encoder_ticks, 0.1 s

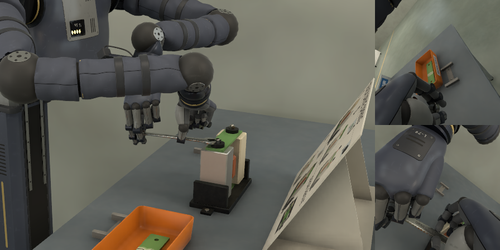R joints 69 39 -70 81 115 -85 -69, 500 -133 143, -15 5 -99, -33 94 10, 3, tips 18 33 107, 19 57 108, 6 45 65, -10 42 57, -22 41 52. L joints 77 6 -89 105 52 -64 30, 411 -166 142, 13 5 -99, -33 94 0, 3, tips 15 -38 124, 24 -56 125, 6 -56 125, -10 -41 63, -21 -39 57. Torso joints 722. Base. Camera 1103 -1195 585, -46 83 -32, 87 50 3
2833,2487,1248,2969,3359,1086,1262,3,18,33,107,19,57,108,6,45,65,-10,42,57,-22,41,52,2919,2114,1036,3238,2643,1321,2391,3,15,-38,124,24,-56,125,6,-56,125,-10,-41,63,-21,-39,57,722,0,0,2048

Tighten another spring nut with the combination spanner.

2824,2482,1246,2959,3353,1090,1252,0,18,35,105,20,52,106,6,45,65,-10,41,57,-22,42,52,2913,2115,1032,3233,2638,1327,2388,4,15,-37,124,24,-57,126,6,-57,125,-10,-41,64,-21,-39,58,722,0,0,2048
